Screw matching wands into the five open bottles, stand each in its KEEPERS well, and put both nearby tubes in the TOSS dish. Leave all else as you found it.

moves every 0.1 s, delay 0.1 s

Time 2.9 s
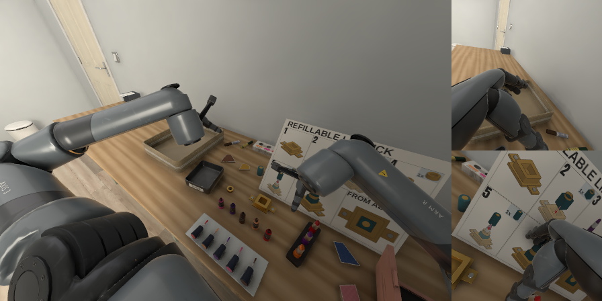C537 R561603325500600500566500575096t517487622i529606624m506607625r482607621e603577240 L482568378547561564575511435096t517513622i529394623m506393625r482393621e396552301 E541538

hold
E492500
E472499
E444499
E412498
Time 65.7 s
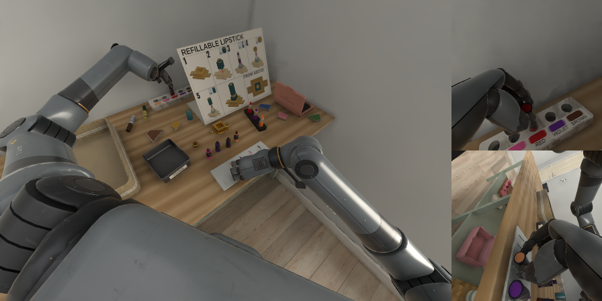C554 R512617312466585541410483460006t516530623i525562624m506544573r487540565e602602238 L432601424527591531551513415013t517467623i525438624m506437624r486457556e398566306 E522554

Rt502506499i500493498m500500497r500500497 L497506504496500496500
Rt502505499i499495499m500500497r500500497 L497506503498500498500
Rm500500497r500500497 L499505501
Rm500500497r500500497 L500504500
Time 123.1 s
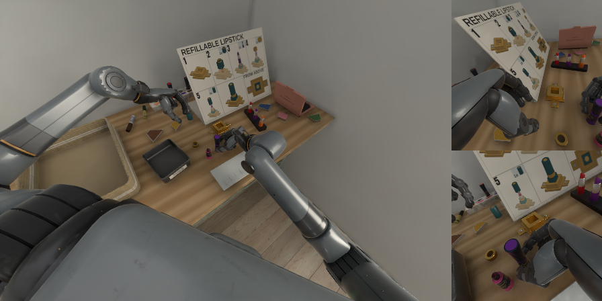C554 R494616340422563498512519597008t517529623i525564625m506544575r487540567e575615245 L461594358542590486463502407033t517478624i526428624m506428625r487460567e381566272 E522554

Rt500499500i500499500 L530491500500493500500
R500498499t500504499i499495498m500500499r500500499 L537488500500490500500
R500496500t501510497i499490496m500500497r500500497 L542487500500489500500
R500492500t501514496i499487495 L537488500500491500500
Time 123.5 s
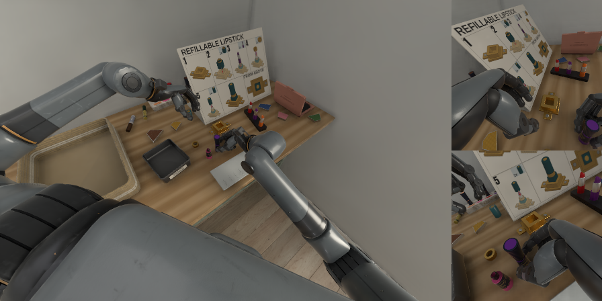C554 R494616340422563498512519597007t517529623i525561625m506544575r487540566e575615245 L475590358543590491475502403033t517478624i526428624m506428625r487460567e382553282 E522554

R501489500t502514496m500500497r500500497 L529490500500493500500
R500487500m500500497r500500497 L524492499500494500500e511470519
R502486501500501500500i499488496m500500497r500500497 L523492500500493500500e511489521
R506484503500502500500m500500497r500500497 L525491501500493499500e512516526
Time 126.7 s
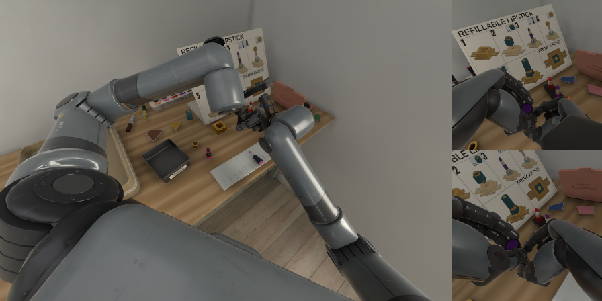C554 R514599352424563517539523589005t516531623i525561625m506545564r487542557e578610252 L513587351539590516532503405015t517468623i525437624m506437624r487460564e414562321 E522554

R500501504500472500500 L499501501499528500500r500500497
R499500505500462500500 L499501501499538500500t501484495i499508498m500509497r500500497
R500499506500458500500t505513496i499487495r500501500 L500500502500543499500t502483495e471494475
R499499507500458500500 L500499503500543498500r500499497
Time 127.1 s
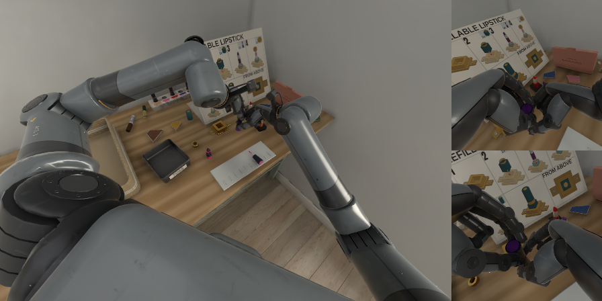C554 R514600352425564481495523597005t516531623i525561625m506545564r487542557e584600263 L513588351541591496487502401014t517468623i525437624m506436624r487460560e401558312 E522554

R498498506500461501500 L500499504500539498500m500510496
R497498504500464501500 L500499504500535498500t501487496i500506498m500508497
R497498502500474500500 L500500502500525499500t500496499i500502499m500502499r500501501
R498498501500485500500 L501500500500516499500t499501500i500499500m500499500
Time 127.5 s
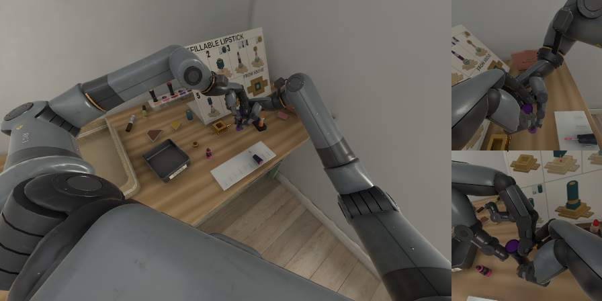C554 R514599353446563444444523580006t517530623i525560624m506545564r486543557e578585278 L513587351535590474436502423014t517467623i525437624m506437624r487459558e401563310 E522554

R499498499500493500500e496488508 L501500499t499501500i500499500m500498500
L501500499500502500500t500502500i500498500m500498500r500500501
R501500500 Lt500502500i500498500m500497500
R501501501500502500500 L500500500500499500500t500505500i500496500m500495500r500500502
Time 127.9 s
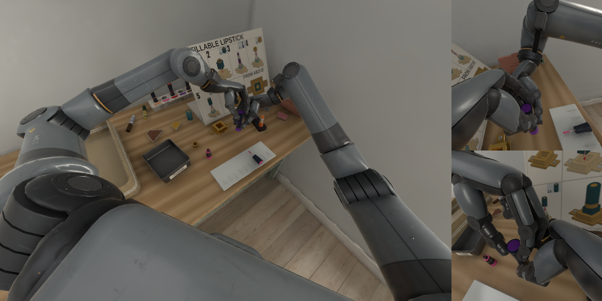C554 R513599353452563439436523574006t517530623i525560624m506545564r486543557e577583280 L513587351532590471429502430019t517470623i525435624m506434624r487460559e402565311 E522554

R501501500500510499500 L500500500499490500500t500505500m500497500r500500504e495496497
R502500498500521499500 L500500498500479500500i500497500r500500505
R504500495500531500500 L500499496500470500500r500500505e492486495
R504500494500537500500 L500499495500463501500t500501500e498489501
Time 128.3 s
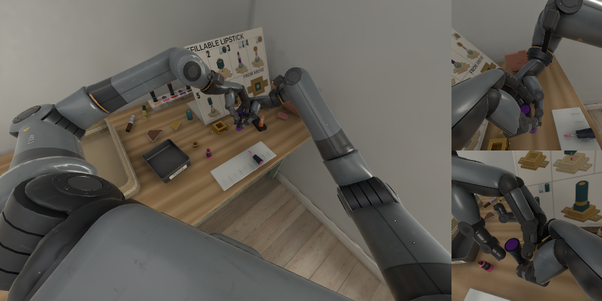C554 R514599353440563451454524586006t518530623i525561624m506545564r486543557e584591271 L513588351537590478445502416027t517475623i526431624m506431624r487460564e400560309 E522554

R503501493500543500500 L500500497500457501500r500500502e509495511
R501501493500547500500e501535459 L500500499500452500500
R500500493501544500500 L501499499501456500500t500495500i500504500m500505500r500500501
R499498495501534501500t502514496i499488496 L501498499501466500500i499509500
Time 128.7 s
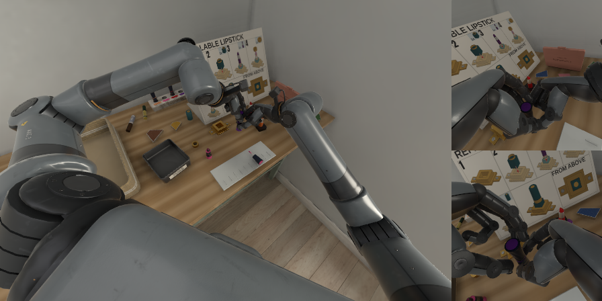C554 R514600352423564498516524596006t518530623i525561624m506545564r486543557e585605255 L513588351543590505508502400028t517475623i526431624m506431624r487460566e408561317 E522554

R499499497500521501500 L501499499501478501500i500504500m500505500
R499501500500509500500 L500500499500490501500t500497500i500504500m500505500
Lt500497500i500499500
Lt501500500m500501500
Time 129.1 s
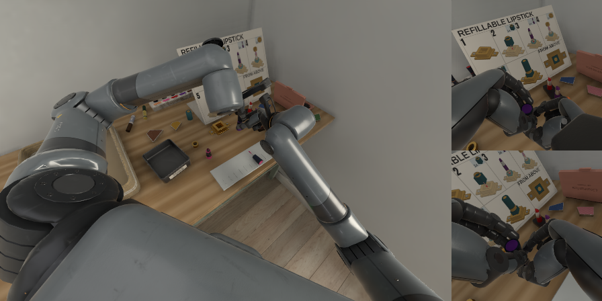C554 R514599352424563519541523588005t516531623i525561625m506545564r486543557e582609252 L513587351540590518535503406018t517471624i525437625m506436625r487460567e415562321 E522554

Lt501493498i500503499m500503498r500500499
R500500500499496500500 L501500500500504501500t502486496i499507498m500507497r500500497
R501500502499489500500 L500500500500511501500t502482494i499510497m500509496
R501501504500478499500 L499501501500522500500r500500497
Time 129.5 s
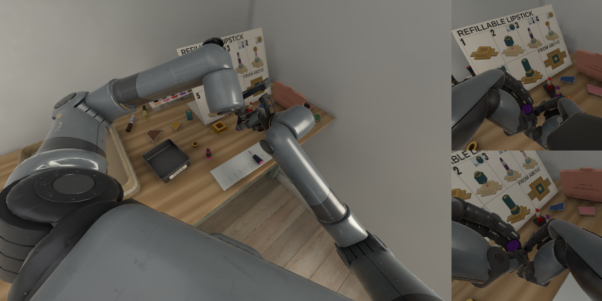C554 R514599352424563515537523590005t517531623i525561625m506545564r486543557e583607253 L514587351540590516530503405015t517469623i525438624m506437624r487460565e413562320 E522554

R499501505500466499500 L499501502499534500500t501483494m500510496r500500497e465493475
R499500506500460500500 L499500502499541500500r500500497
R499499507499458501500 L500499502500543499500r500500497
R498499506500458501500 L500498502500542499500t501484495r500500497
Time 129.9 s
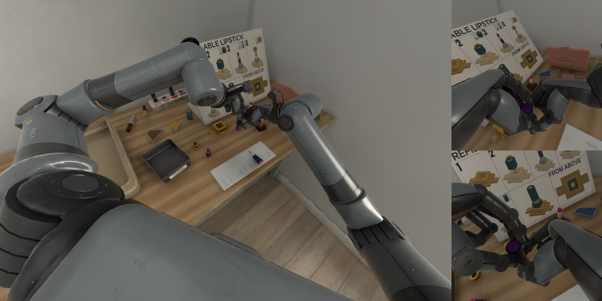C554 R514600352427564476488524596005t516531623i525561624m506545564r486543557e588595265 L513588351541591493479502402014t517468623i525438624m506437624r487460561e401558311 E522554

R497499505500461501500 L500498503500538498500
R497499503500469500500 L500499503500530498500t501492498i500504499m500505498
R497499501500479500500 L500499502500520499500t500499500i500499500m500501500r500500502
R498499500500489500500 L501499500500512499500t500501500m500499500r500500502
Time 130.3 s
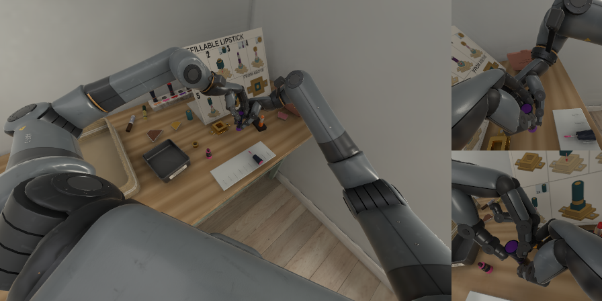C554 R514600353448563442442523578005t516531623i525561624m506545564r486543557e580582279 L513588351534590473434502425015t517469623i525438624m506437624r487460559e402563310 E522554

Lt500501500i500498500m500498500
Lt500502500i500498500m500497500
R500500500500500500500 Lt500502500i500497500m500497500
R501500500500505500500 L499500499500494500500t500504500i500497500m500496500
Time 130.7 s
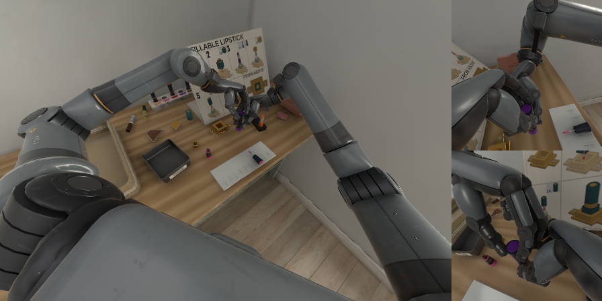C554 R513599353452563439437523574005t516531623i525561625m506545564r486543557e579581281 L513587351532590470429503430020t517471623i525435624m506434625r487460561e402565311 E522554

R502500499500515499500 L499500499500485500500t500503500
R504500496500526499500 L500500498500474501500i500498500r500500502e492483496
R504500494500535500500 L501500496500466501500t500502500i500498500r500500504e496487499
R503500494500540500500e517535458 L501500496500461501500r500500504e504493505
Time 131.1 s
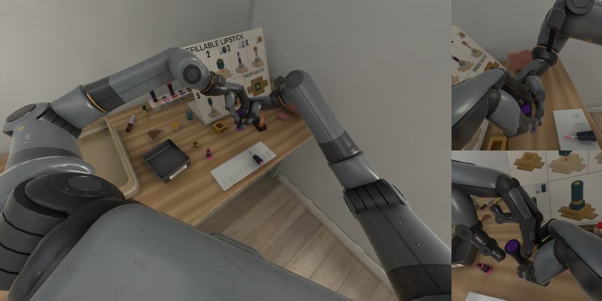C554 R514599353437563455461524589005t516531623i525561625m506545564r486543557e588591269 L513588351538590480452502413026t517474623i525432624m506431625r487460562e400559310 E522554

R502500494501543500500e506534460 L500500497500456500500r500500503e516500516
R500501493501546500500e496533463 L500499499500453500500t500498500i500501500m500502500r500500503
R499499494500539501500e489526475 L501498499501460500500t500496500i500504500m500505500r500500502
R499499496500529501500 L501498499501470500500t500496500m500505500
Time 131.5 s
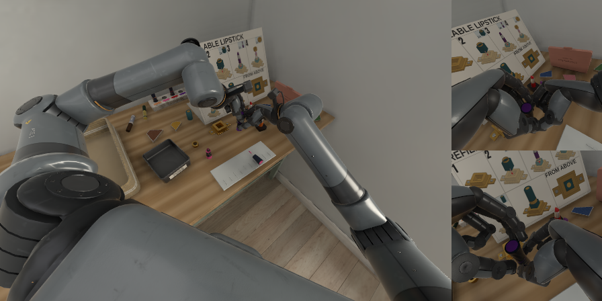C554 R514600352423564503522523595005t516531623i525561625m506545564r486543557e587604255 L513588351543590508514502401026t517474623i525432624m506432625r487460566e410561318 E522554

R499500498500516500500 L500500499500483501500t500496500i500504500m500505500
R499500500500506499500 Lt500497500i500504500m500505500
Lt500497500i500504500
R500501501500499500500 L500500500500501501500t500498500i500500499m500502499
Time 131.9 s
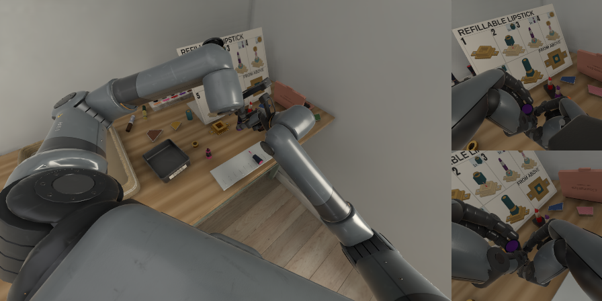C554 R514599351425563519541523588005t516531623i525561625m506545564r486543557e584607253 L513587351540590517535503406018t517471624i525437624m506437625r487460567e415562322 E522554

R500501501500493500500 L500500500500507500500t501491498i500502499m500504498r500500498
R500501502500485500500 L500500500500515500500t501483495i500506498m500508496r500500497
R500501504499473500500 L499501501500527500500t502481494i499508498m500509496
R500501506499463500500 L499501502499537500500i499509498m500511496r500500497e466490474
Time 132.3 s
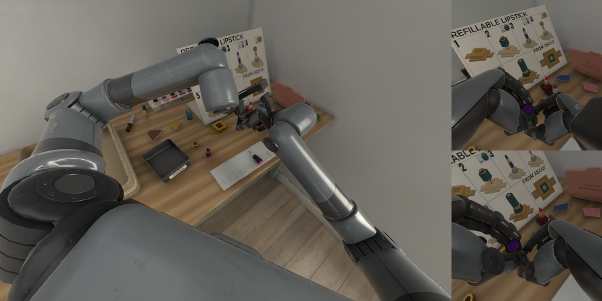C554 R514599352423563506526523594005t517531623i525561625m506545564r486543557e588603256 L513588351541590510519503402015t517469623i525437624m506437625r487460565e408560317 E522554

R499500507500458500500 L499500502499542500500r500500497
R499499507500457500500 L500499502500544499500
R498498506500459501500 L500498503500541498500r500500497e493509491
R497498505500463501500 L500498503500536498500
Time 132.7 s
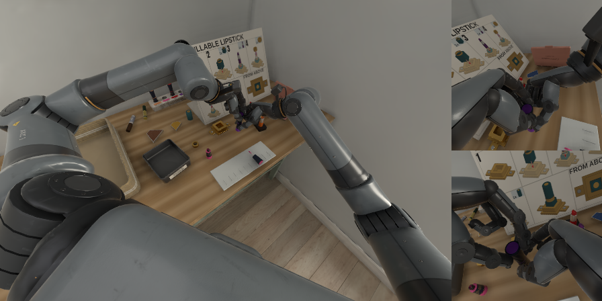C554 R514600353434563460467524591006t516530623i525560624m506545564r486543557e587588272 L513588351539591483458501409014t517469623i525438624m506438625r487460562e400559310 E522554

R497499502500473500500 L501499502500526499500t501485495i500506498m500509496r500500497
R498499500500484500500t503511497i499491497 L501499500500517499500t499489496i500504498m500507497r500499497
R500499499500496500500t501504499i500497499 L501500499500509499500t499489497i500504499
R501499499500506500500t499500500i500501500 Li500505499
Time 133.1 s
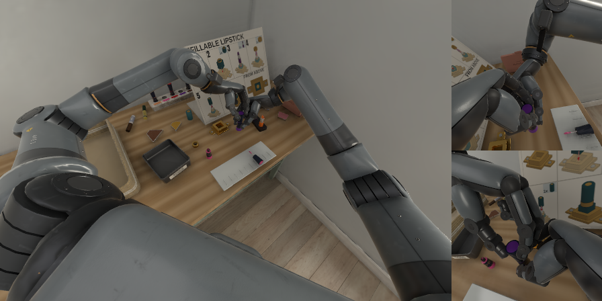C554 R513600353450563440438523575006t518530623i525560624m506545564r486543557e581581279 L513588351532590471429502429014t519469623i525438624m506439624r487459558e402565311 E522554

R501500499500507500500t499499500i500502500 L500500499t499488497r500499499
Rt499499500i500502500
Rt500498500i500502500
Rt500495500i500505500m500500501r500500501
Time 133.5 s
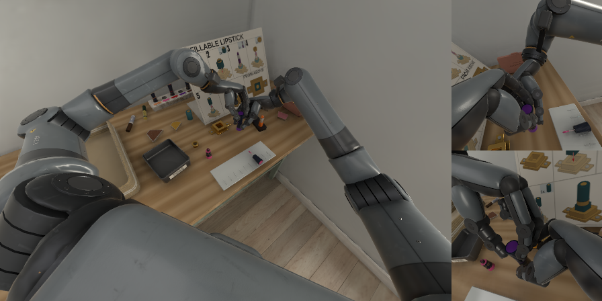C554 R513599353446563444444523579009t517528624i525562624m506545564r486543557e583583278 L513588351532590470429503430014t518469623i525438624m506438625r487458557e402565311 E522554

Rt500495500i500506500m500499505r500499505
Rm500498507
Rm500499507r500499505
R501499501i500502501m500500506r500499505
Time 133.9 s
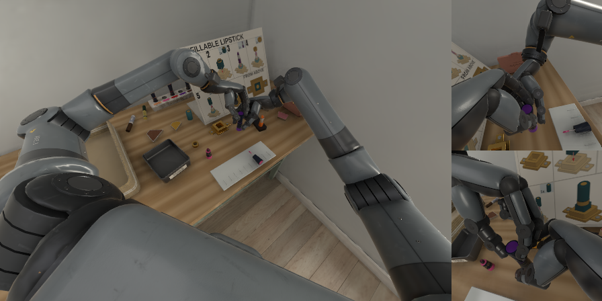C554 R513600353446563443443523579016t516523624i525568625m506543569r487542561e583583278 L513588351532590470429502430014t518469623i525438624m506438625r487458557e402565311 E522554

R503497503i500501500 L500499500t499489497i500504499m500506498r500499500
R506496505501499500500r500499503 L500498499
R509495505504497499500m500500501r500499502 L499498498
R510495503508494499500t500502500i500499500m500500501 L496497497
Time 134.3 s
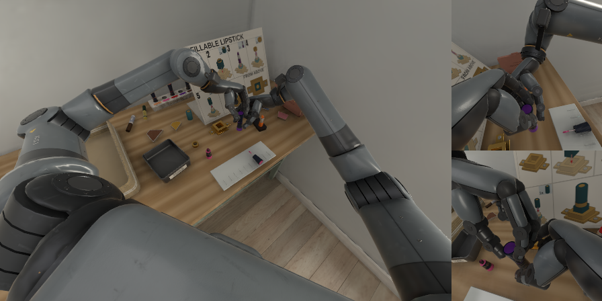C554 R515598354447564444443522579017t516523624i526569625m506544574r487541566e583581279 L513587351532590470429503430015t517469623i525438624m506438625r486457557e402565311 E522554

R510497498512491500500t501507499i500495499m500500499r500500499 L490497495
R509499493516488500500t500502500i500498500m500500501r500500501 L481497492500499500500t500490497i500503499
R507502487520485499500t501505499i500497499m500501500r500500499 L470498488
R505503484521484499500t500498500i500501501m500500501r500500501 L463498487500498500500
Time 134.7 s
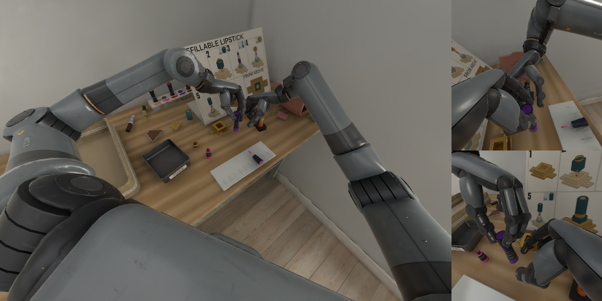C554 R520598353456575451431507572011t517527623i525566624m506543574r487540566e586583276 L507586348533590471429503429015t517469623i525438624m506438625r486457557e395561303 E522554

R504503484519486499500i500501501 L461499488500497500500t500488497i500504499m500508497e472475462
R504503486517488499500 L463500489500497500500t501486496i500506498m500509496e477489462
R504504486518487500500 L462501496501495499500t501484495i500507498m500510496e482513462
R505504484520484500500 L457502508502490498500e486523462
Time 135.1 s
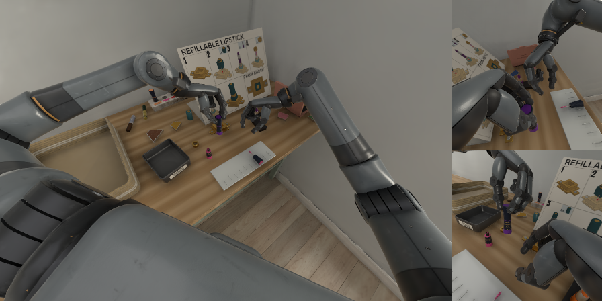C554 R522600347466588467417489555013t517525623i525567625m506544575r487540567e590587271 L490586344535590473433504426014t517469623i525438624m506438625r486457557e384558287 E522554

R505505481522483499500 L454502521503484498500i500506498e489521465
R506505481522483499500 L457501533505479497500e494514474
R506506481522483499500 L460502540505477497500
R507506481522483499500 L462503545505475497500
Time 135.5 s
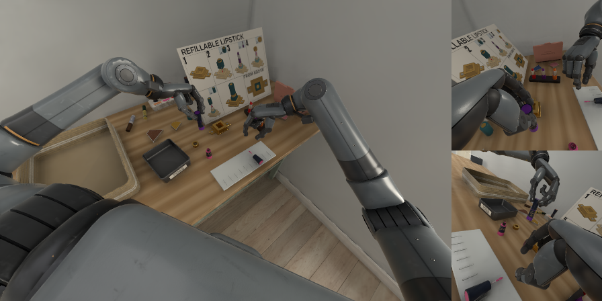C554 R525602340472596490407476526014t517525623i525567625m506544575r487540567e595592263 L472586355544589489454511412014t517469623i525439624m506438625r486457557e381564275 E522554

R507507481522483499500 L464503547506476496500
R506506480522483499500 L466502548506478496500
R506507480522483499500 L470501551505480497500
R507507481522483499500 L475501554504483498500
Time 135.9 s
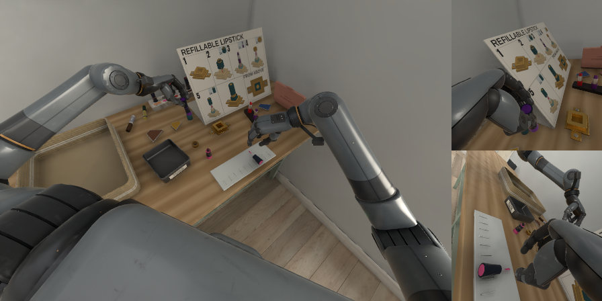C554 R527605332473595517404474493014t517525623i525567625m506544575r487540567e599597253 L458588376549587511487520403014t517469623i525439624m506438625r486457557e381564276 E522554

R508507482521483499500 L478501556504485498500
R507507483519485499500 L480501556503487498500
R504505487514489500500 L481501558503488498500
R502502495507495500500 L481501558503489498500e519511534
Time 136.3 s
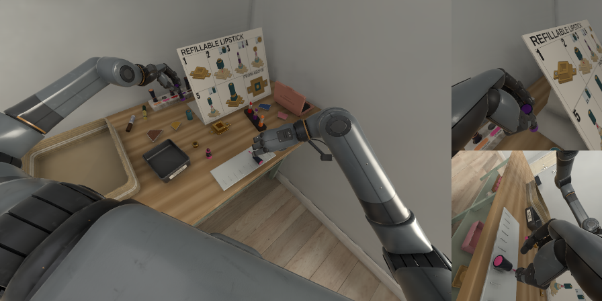C554 R530608325467586539409482463014t517525623i525567625m506544575r487540567e601600243 L448588401548584525508524403014t517469623i525439624m506438625r486457557e386562289 E522554

L483504553503490499500e521515532
L486508546503490499500e521515528
L490512536502492499500
L494516524502495499500
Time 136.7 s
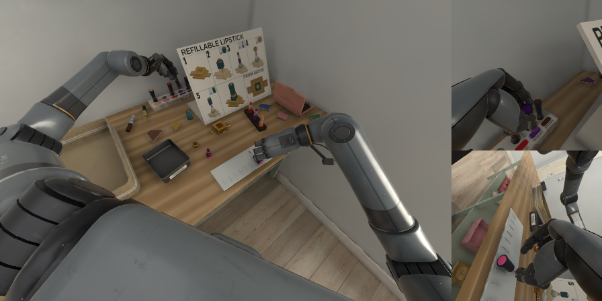C554 R530608325466585541410483461014t517525623i525567625m506544575r487540567e601600242 L442590422546582534521527406014t517469623i525439624m506438625r486457557e395568301 E522554

L497514514502497500500
L498508506
Lt501487496i500505499m500509496
R500500499 Lt501490497i500503499m500508496
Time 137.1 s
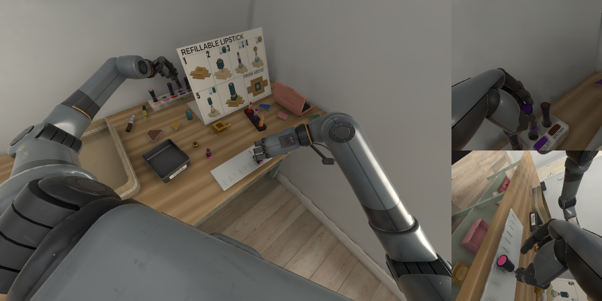C554 R530608325466585541410483461014t517525623i525567625m506544575r487540567e601600243 L440595428545582537525528407014t517469623i525439624m506438625r486457557e397570303 E522554

hold
hold
Lt501489497i500504499
Lt501488497
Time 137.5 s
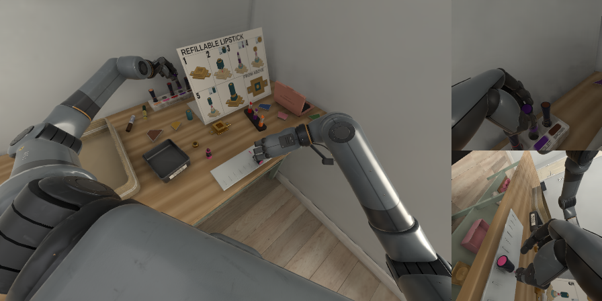C554 R530608325466585541410483461014t517525623i525567625m506544575r487540567e601601243 L440595428544582537525528407014t517469623i525438624m506438625r486457557e397570303 E522554

R500501500 L501501500
R500504500 L500502500
R500509500 L500505500501499500500
R500513501499499500500 L500508499
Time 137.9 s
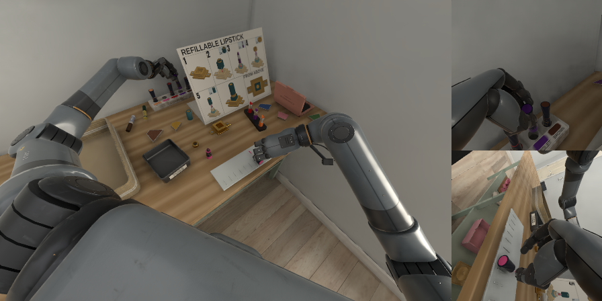C554 R530609325466585541410483461014t517525623i525567625m506544575r487540567e601601242 L440596428544582537525529408014t517469623i525438624m506438625r486457557e397571303 E522554

R500514501 L500509499501500500500
R500514500500500500500i500499500 L500508499501500501500
R500512499t500504501i500494500 L500506499
R500508499 L500503498
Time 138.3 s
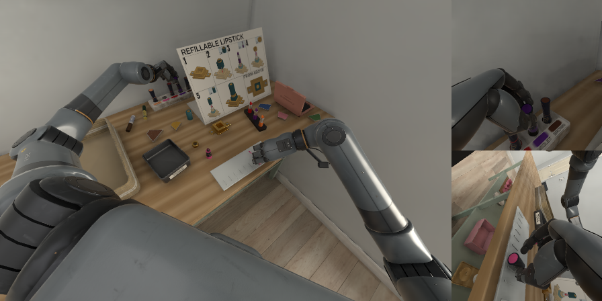C554 R530615325466585540410483460013t517525623i525567625m506544575r487540567e600602241 L440599427543581539525530408014t517469623i525438624m506438625r486457557e397572302 E522554

R500505500t500504500i500494500 L500502499498500500500
R500503500t500506500i500494500 L500501501495500500500
Rt501505499i500495499 L501500505491500501500
Rt501510497i499490496m500500497r500500497 L502500508488500502500
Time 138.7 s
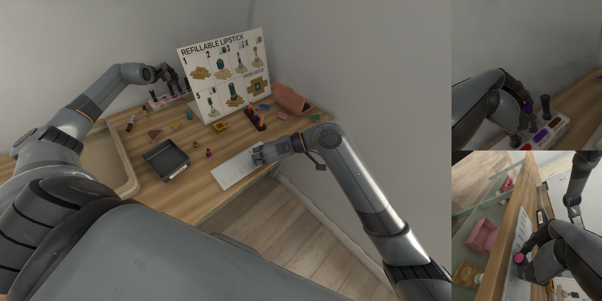C554 R530617325466585540410483460007t516529624i525562626m506544575r487540567e600603240 L440600428543583534525525407014t517469623i525438624m506438625r486457557e399571305 E522554

Rt503515495i499485493 L501500510487500502500t500488496i500505498
Ri499485494m500500497r500500497 L501501510488500502500t500486495i500506498m500509496
Ri499485494m500500497r500500497 L501503508491500502500t500484495i500507498m500510496
Rt504512497i499487496m500500497r500500497 L501505505494500501500t501483495m500511496
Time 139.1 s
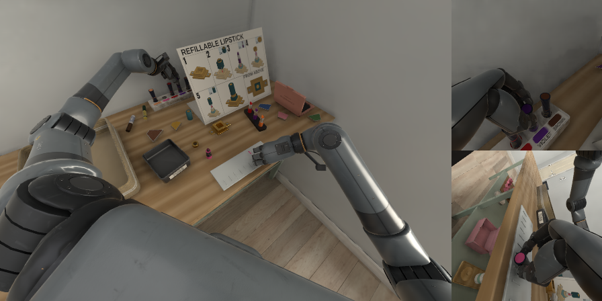C554 R530617325466585540410483460005t515531623i525561625m506544572r487540564e600603240 L440601431541589519524509403014t517469623i525439624m506438625r486457557e406568313 E522554

Rt503507499i499491498m500500497r500500497 L501506503496500501500t500488497i500504499m500508497
Ri499492498m500500497r500500497 L501506502
Rt503509498i499490497m500500497 L500505501
Rt504511498i499488496m500500497r500501497 Lt501488497
